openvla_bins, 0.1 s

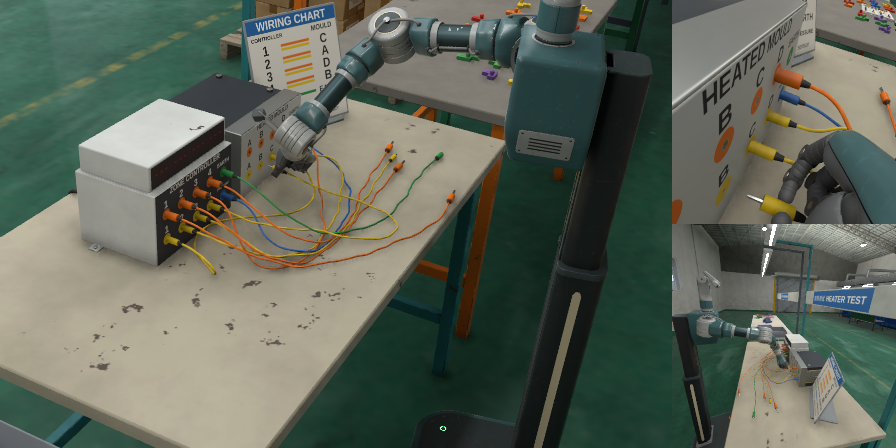R -134 -123 2175, -41 64 65, 45 -48 76, 1, tips 18 34 106, 20 56 109, 7 45 63, -10 43 56, -22 42 51. Base. Camera 1948, 7 -85 -53

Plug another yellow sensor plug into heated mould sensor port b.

128 128 128 128 128 128 0 128 128 128 128 128 128 128 128 128 128 128 128 128 128 128 128 128 128
